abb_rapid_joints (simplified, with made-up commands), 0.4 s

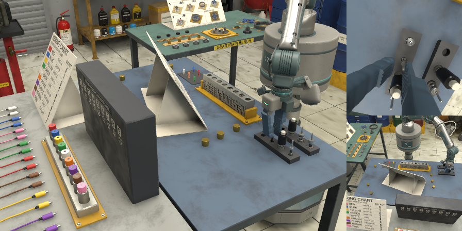R joints -41 65 63 0 53 -48, 560 466 60, 0 -1 -100, -100 0 0, 20. Torso joints 305. Base. Camera 1344 1219 726, -40 -77 -50, -88 48 -2
MoveAbsJ [-41.4,64.5,63.3,-0.4,52.5,-48.3], v10, fine, tool0;
g_MoveTo 20.0;
Set_torso [305.0];
Set_base [0.0,0.0,0.0];

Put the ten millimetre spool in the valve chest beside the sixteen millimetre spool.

g_MoveTo 0.0;
Set_base [0.0,0.2,0.0];
